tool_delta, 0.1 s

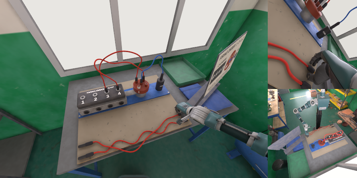R 319 653 364, 22 97 10, -33 -3 95, 31, tips 15 24 124, 23 70 125, 6 70 126, -10 40 66, -21 39 60. Base. Camera 681, 0 74 67, 100 0 0

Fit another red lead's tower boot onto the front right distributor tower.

R500500502500500500490t500505500i501496500m500494500r500500500l500500500 B500500500
